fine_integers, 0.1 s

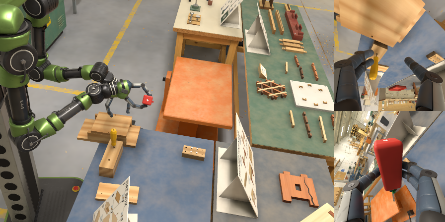R 557 -33 1144, 92 -17 -36, -39 -55 -74, 36, tips 0 -25 144, 12 27 146, -12 28 146. L 432 65 981, 14 -33 -93, 98 21 7, 68, tips 0 43 146, 12 -42 146, -12 -42 147. Base. Camera 454 -1262 2108, 13 76 -64, 99 -9 9
55693,-3274,114420,-19671,11972,-14699,3580,0,-2499,14438,1152,2746,14618,-1151,2835,14648,43159,6488,98120,17833,21714,-2467,6825,0,4321,14562,1151,-4199,14627,-1152,-4229,14651,0,0,0

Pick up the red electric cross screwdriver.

55590,-3289,113955,-19664,11969,-14705,2113,0,704,13031,1151,-153,13522,-1151,-171,13553,43176,6445,97563,17833,21715,-2467,6784,0,4273,14562,1152,-4235,14629,-1152,-4213,14651,-3,-14,-1
